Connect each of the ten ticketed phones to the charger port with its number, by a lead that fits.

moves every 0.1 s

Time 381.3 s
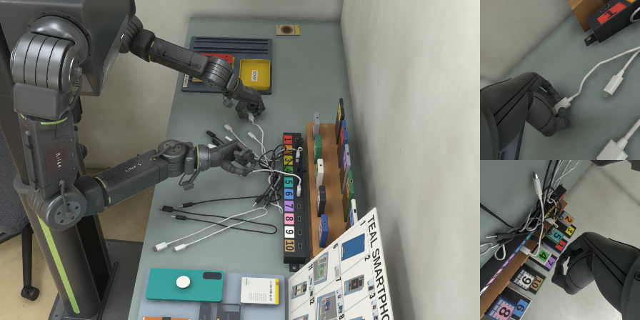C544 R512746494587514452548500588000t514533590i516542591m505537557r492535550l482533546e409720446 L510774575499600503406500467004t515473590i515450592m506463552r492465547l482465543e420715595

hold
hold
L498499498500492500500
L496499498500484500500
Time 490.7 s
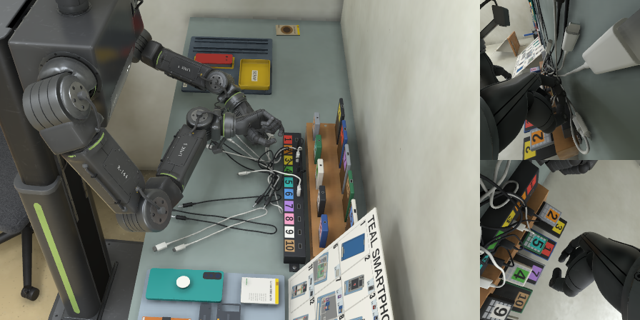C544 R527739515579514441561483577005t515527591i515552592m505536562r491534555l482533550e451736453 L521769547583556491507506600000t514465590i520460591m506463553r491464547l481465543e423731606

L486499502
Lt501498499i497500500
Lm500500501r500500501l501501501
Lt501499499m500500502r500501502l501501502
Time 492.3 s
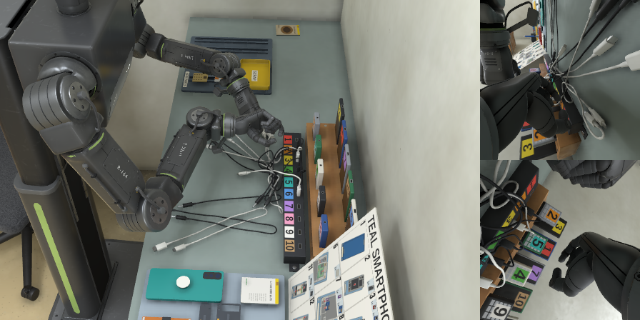C544 R527739515579514441561483577005t515527591i515552592m505536562r491534555l482533550e451736453 L519761549571570491508504600009t514476591i514445592m506463562r492467555l482467548e426729609

L505490503504502521500t501502500i500497500
L505490503504502522500i500499500l501500501
L506490503504503523500t500502500i500498500
L506490504504503523500t500501500i500500499e543487505
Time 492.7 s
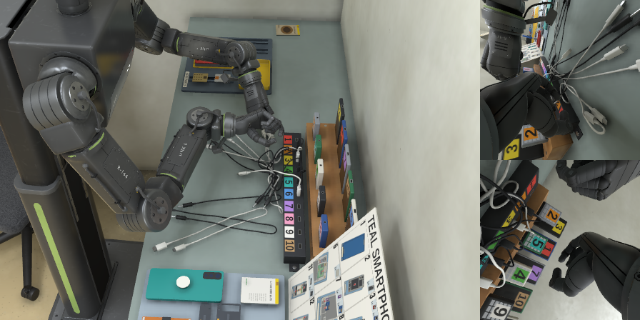C544 R527739515579514441561483577005t515527591i515552592m505536562r491534555l482533550e451736453 L521758551549587493511502599013t515478591i514443592m506463562r492466556l482467549e437727610

L506491504505503523500t500501500i500499500e544483508
L505491504504502522500e543479509
L504493503503502517500e533483506
L502495502502501510500e520489503
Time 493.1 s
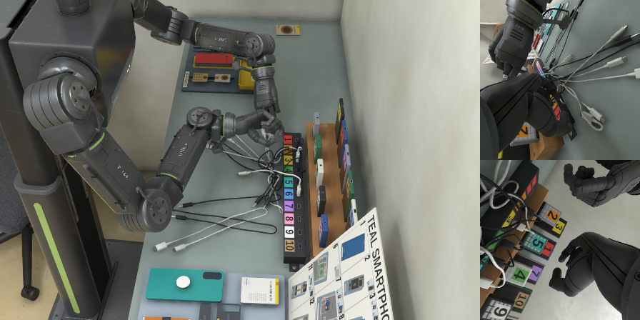C544 R527739515579514441561483577005t515527591i515552592m505536562r491534555l482533550e451736453 L522756552528596496513501599014t515479591i514442592m506463562r492466556l482467549e451721613

hold
hold
L498499499
hold
R498499496 L499499499500500499500t499502500i499498500
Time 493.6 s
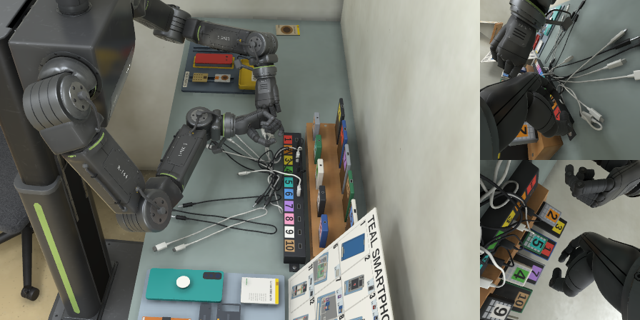C544 R527739515579514441561483577005t515527591i515552592m505536562r491534555l482533550e451736453 L522756552526597496513500599014t515479591i514442592m506463562r492466556l482467549e453720613

R494497483e486505489 L499494497499500495500e498494507
R490494468e476507477 L498489496498501489500t499503500i499497500e495489514
R486493454e465508467 L497482493497501483500t500504500i500497500e489488517
R484491448e467503459 L496478492497502479500t500503500e484492515
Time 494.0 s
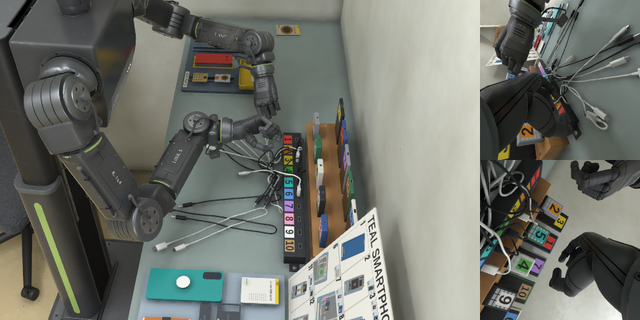C544 R525738507579514441561483577005t515527591i515552592m505536562r491534555l482533550e444738447 L522753551535594495514500599018t514482591i514439592m506463562r492466556l482467549e451718617

R483491445 L497475492496502477500t500505500i500496500
R484491449 L497475491496502476500t500503500
R489494464 L498475492496502476500t499505500i499495499
R494496481 L498475492496502475500t499502500i499498500
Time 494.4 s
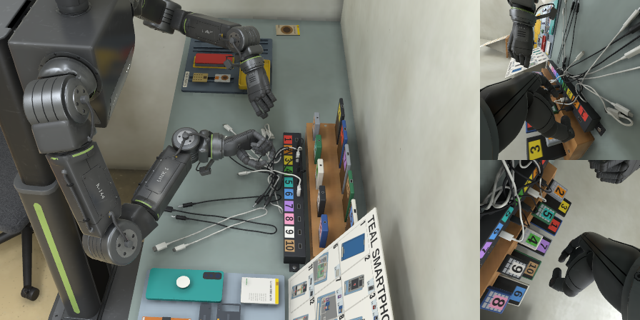C544 R521736492579514441561483578005t515527591i515552592m505536562r491534555l482533550e436737433 L522746549555583491516500599024t514486591i514435592m506463562r492466556l482467549e445716620

L498475492496502475500t499506501i499495501
L498477493496502477500
L498484494497501484500
hold
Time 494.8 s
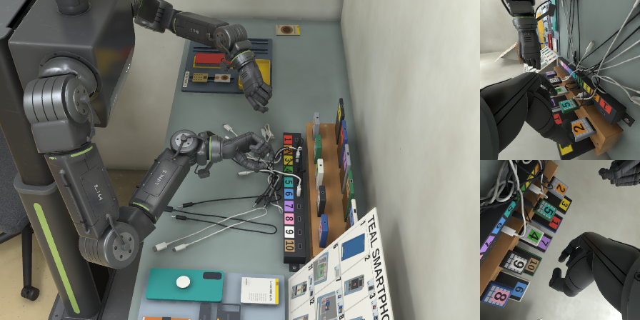C544 R520735489579514441561483577005t515527591i515552592m505536562r491534555l482533550e435736431 L522737546576564486518500598033t513492592i513430593m506463562r492466556l482467549e439716621

hold
hold
hold
hold
L499497497497500500500
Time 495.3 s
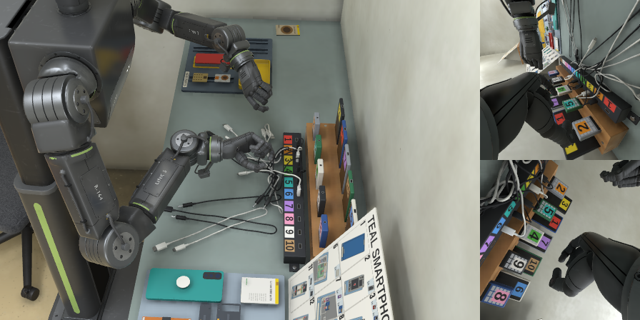C544 R520735489579514441561483577005t515527591i515552592m505536562r491534555l482533550e436736432 L523736546577562486518500598033t513492592i513430593m506463562r492466556l482467549e438717621

L497493490492501500500e500501500
L496486481483501500500e499502498
L495477472474501500500e498505496
L496467468464498501500e497507494
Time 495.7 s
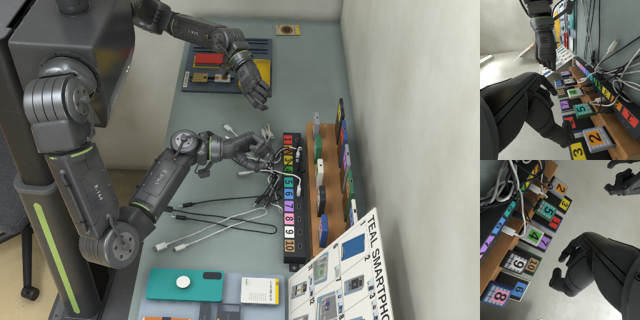C544 R520735489579514441561483577005t515527591i515552592m505536562r491534555l482533550e436736432 L522731539577557473519520596033t513492592i513430593m506463562r492466556l482467549e438717621

L499458470456494502500e495510492
L505453479450488505500e494511491
L514455493446480509500e493513489
L523465509445472516500e492514487
